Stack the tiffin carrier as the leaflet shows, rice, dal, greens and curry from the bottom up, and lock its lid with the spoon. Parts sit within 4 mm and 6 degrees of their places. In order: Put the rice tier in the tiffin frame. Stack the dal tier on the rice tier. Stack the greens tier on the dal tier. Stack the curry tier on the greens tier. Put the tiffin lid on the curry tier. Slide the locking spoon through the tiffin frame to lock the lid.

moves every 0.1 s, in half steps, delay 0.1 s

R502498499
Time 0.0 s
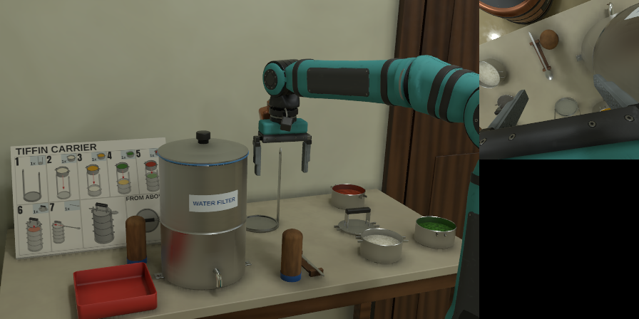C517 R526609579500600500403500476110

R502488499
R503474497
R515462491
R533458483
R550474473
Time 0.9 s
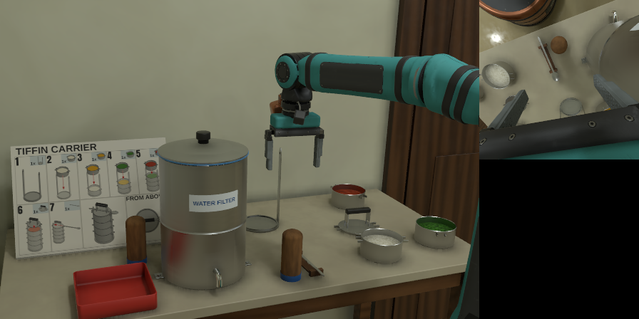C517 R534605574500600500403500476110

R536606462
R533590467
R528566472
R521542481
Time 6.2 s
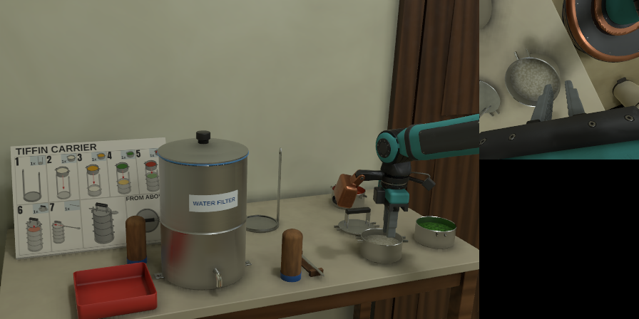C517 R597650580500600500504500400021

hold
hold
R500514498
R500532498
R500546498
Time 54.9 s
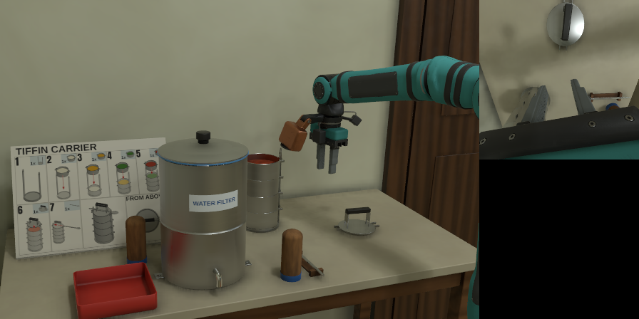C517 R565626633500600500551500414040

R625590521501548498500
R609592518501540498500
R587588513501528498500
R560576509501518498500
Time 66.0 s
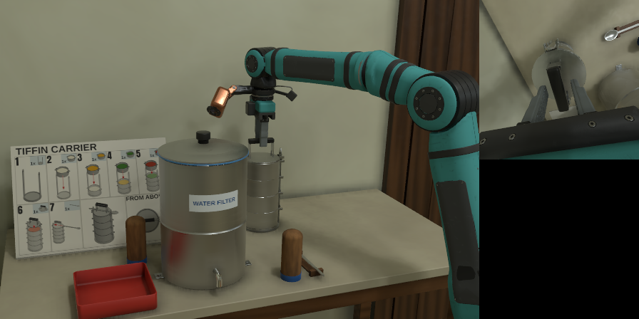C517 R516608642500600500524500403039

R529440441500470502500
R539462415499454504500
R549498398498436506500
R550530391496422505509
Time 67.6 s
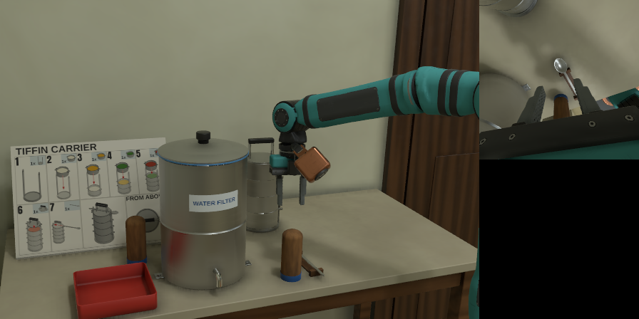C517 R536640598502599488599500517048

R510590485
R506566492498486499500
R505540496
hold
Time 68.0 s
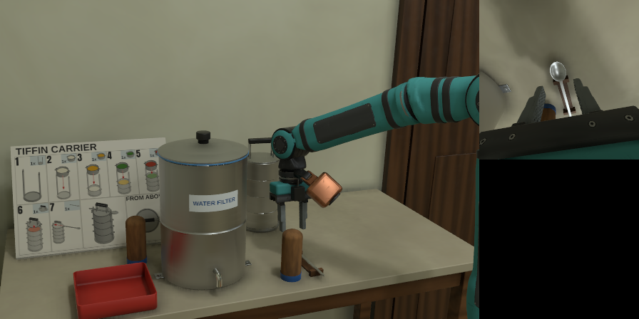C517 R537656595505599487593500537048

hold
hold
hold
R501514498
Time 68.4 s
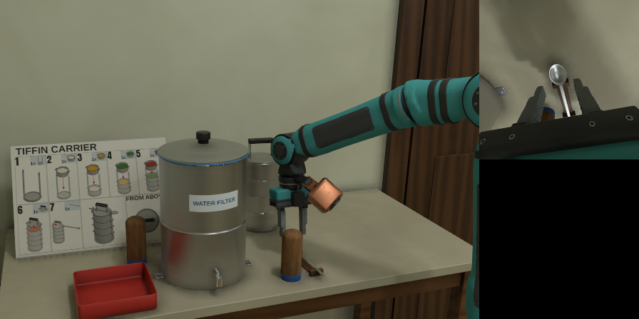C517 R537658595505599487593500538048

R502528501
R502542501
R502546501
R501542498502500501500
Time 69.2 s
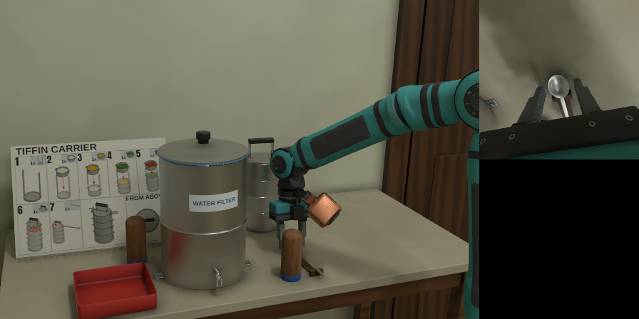C517 R537668595505599487593500538048

R503498499500500500460
R503498499500500500460
R502498501500500500460
R503498499500500500490
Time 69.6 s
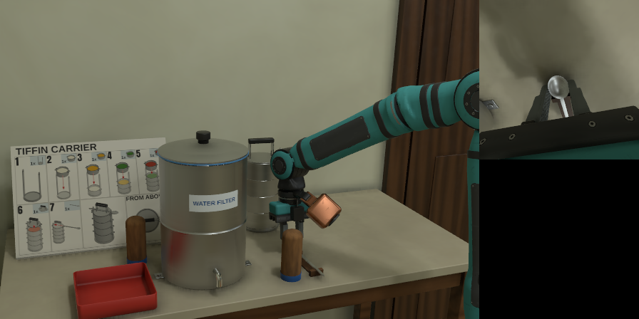C517 R537668595505599487593500538030

R501498498500500500490
R501498498500500500490
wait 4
R503482499
R507462504500502500500
R521436516500508500500
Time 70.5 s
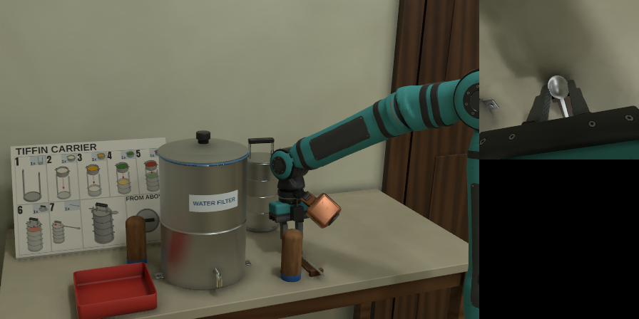C517 R537668595505599487593500538030

R539416533500516500500
R562408554500534500500
R580408571500552500500
R594414582500570500500
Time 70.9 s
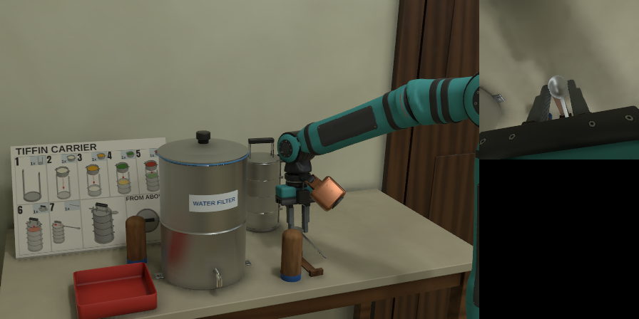C517 R542656600504599486596500529030

R603424589500582500500
R606430593500590500500
R609436596500594500500
R608440600502594500500
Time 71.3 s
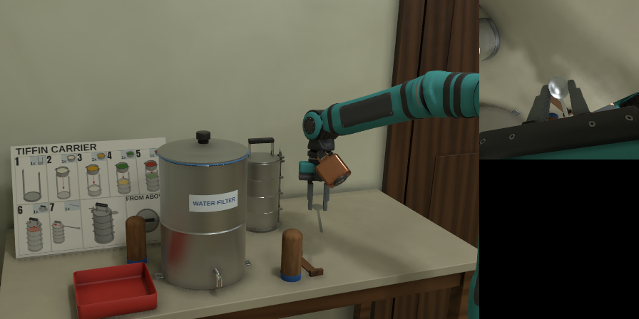C517 R557645613498599485599501487030

R609442601502594498500
R607442604502594498500
R605442605500594500500
R599440611500594500500
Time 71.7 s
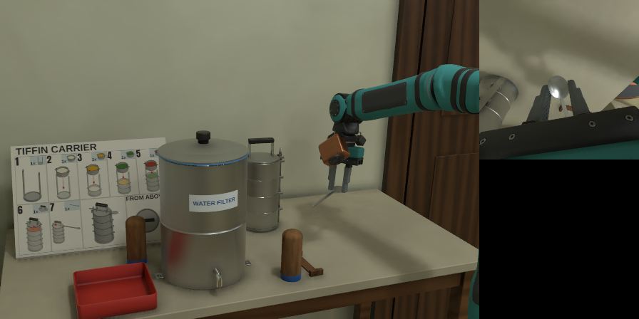C517 R573637629491599488582500442030

R593438612500592500500
R575434614502584499500
R554432610501574499500
R519432599501556498500
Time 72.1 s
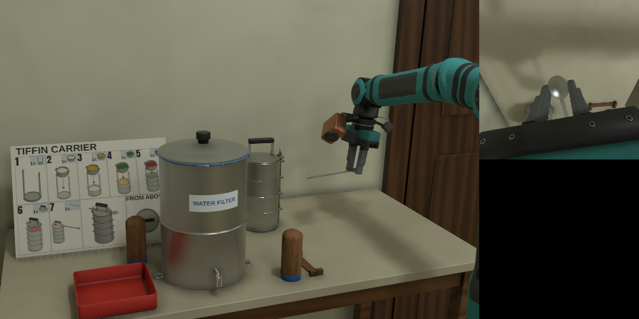C517 R586628645487599492547500412030

R488436582503540499500
R456450554
R439466527502512501500
R435480505
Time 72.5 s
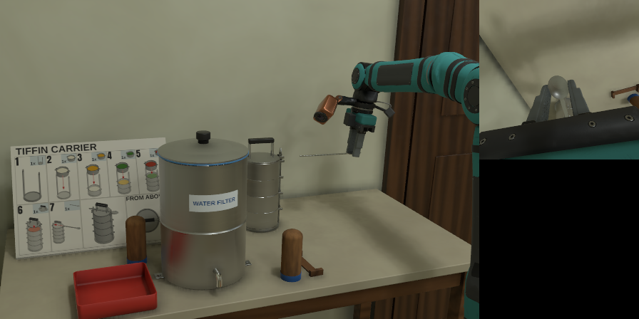C517 R585619658486599496527500404030

R444490494
R462494493
R479496494
hold
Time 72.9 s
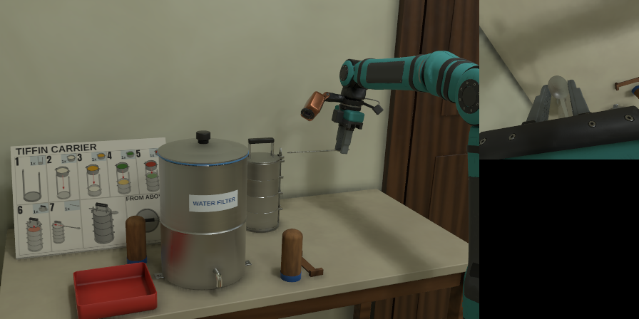C517 R577618658486599496525500403030

hold
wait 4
R499498497
hold
hold
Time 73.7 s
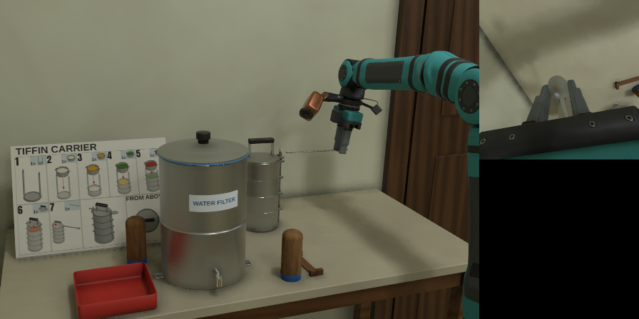C517 R576618657486599496526500403030

R493498495
R485498494
R480498492
R475496492
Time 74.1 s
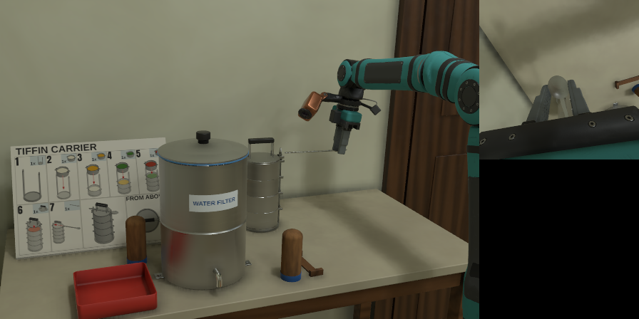C517 R575618657486599496526500403030

R476496490
R478496491
R485498494
hold
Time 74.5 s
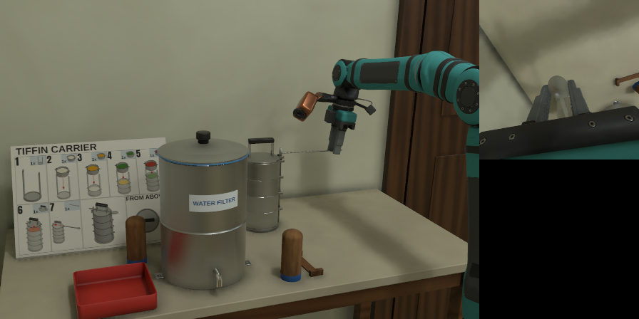C517 R571617656486599496525500403030

hold
hold
hold
R485496494
R470496490
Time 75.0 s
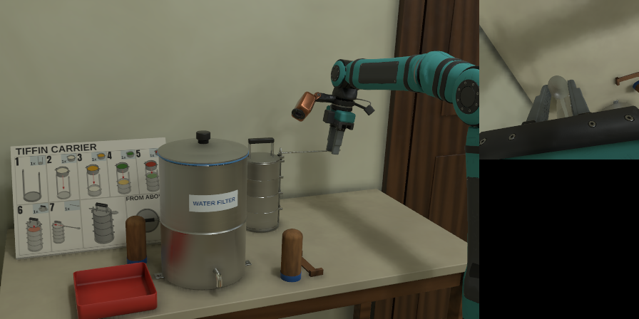C517 R570618656486599496526500403030

R450496484
R437498481
R429498478
R425498479
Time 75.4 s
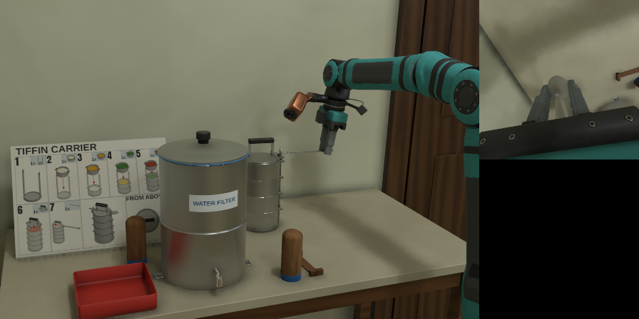C517 R563617654486599496525500403030

R423498478
R425496479
R433496480
R442496483
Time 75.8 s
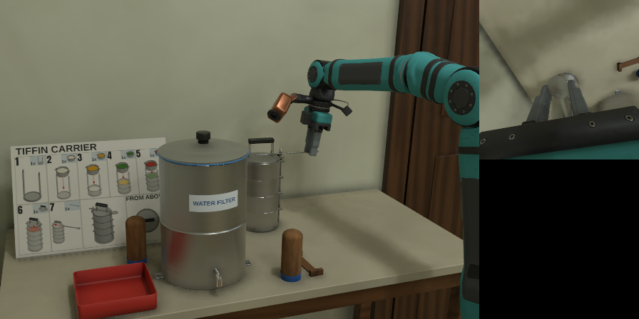C517 R552618651486599496525500403030

R452496485
R458498487
R461498489
R464498488
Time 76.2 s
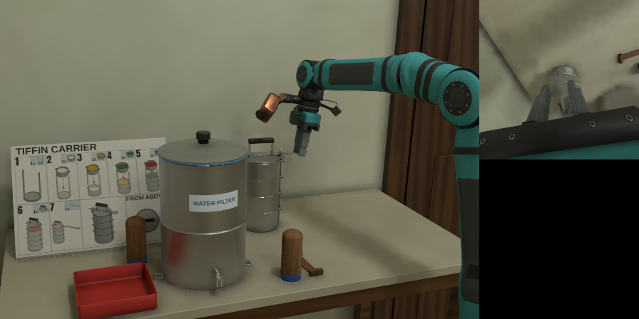C517 R544617649486599496525500403030

R466498489
R468500489
R473500491
R479500494
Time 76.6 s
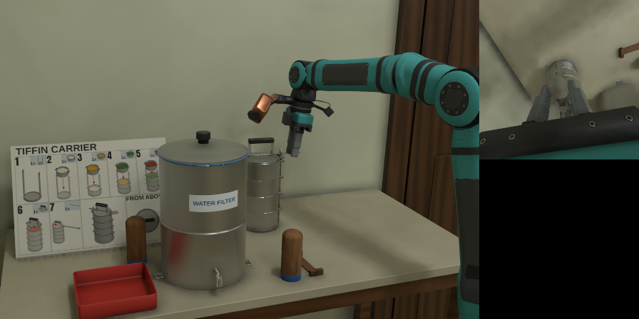C517 R539618648486599496525500403030

R487498495
hold
R499498497
hold
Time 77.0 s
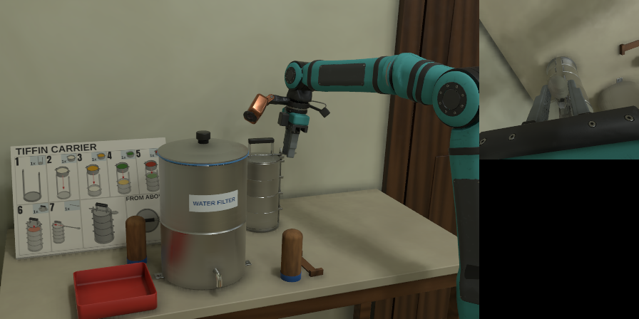C517 R536618647486599496525500403030

hold
R503498499500500500519
hold
hold
hold
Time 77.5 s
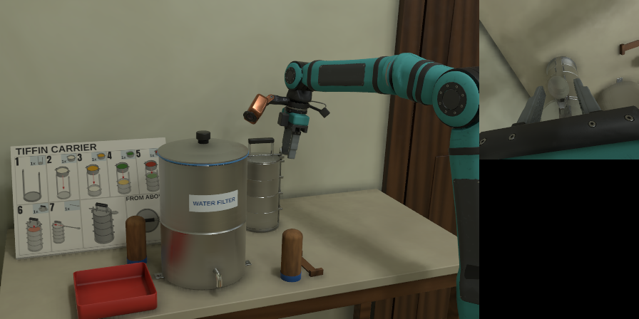C517 R536618647486599496526500403049

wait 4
R503496499
hold
hold
R513486501
R526472504
R546448510
R563430515
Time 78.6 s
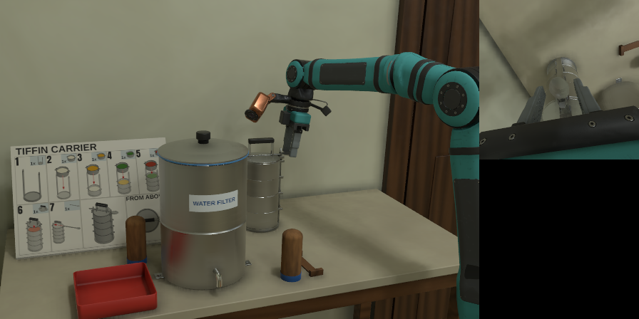C517 R538616648486599496526500403049

R575418517
R579414519
R567426516
R551442512
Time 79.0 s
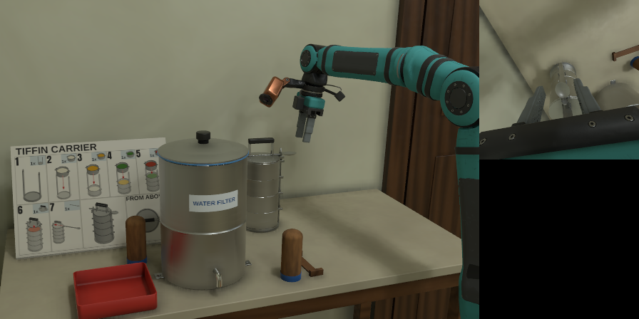C517 R548605650485599496525500403049

R532464506
hold
hold
hold
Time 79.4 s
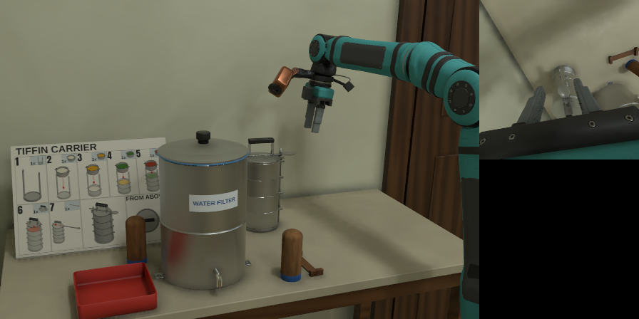C517 R553599652485599496525500403049

hold
hold
hold
hold
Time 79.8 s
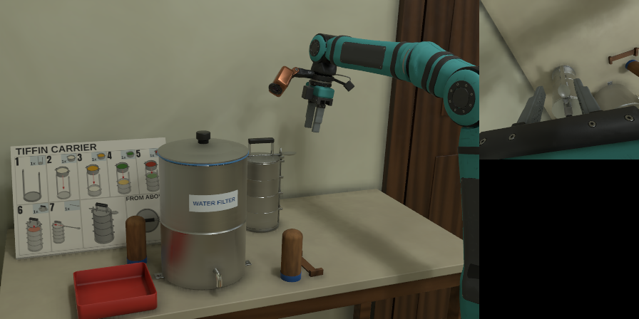C517 R553599652486599496525500403049

hold
hold
hold
hold
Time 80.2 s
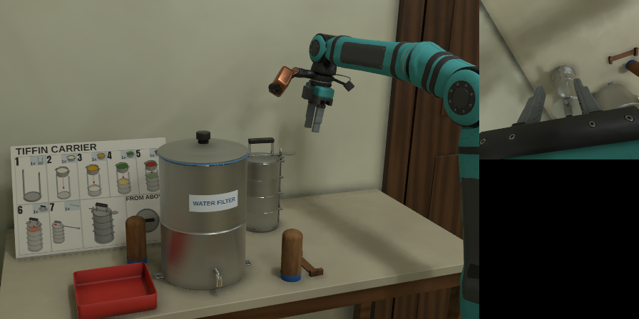C517 R553599652486599496525500403049

done
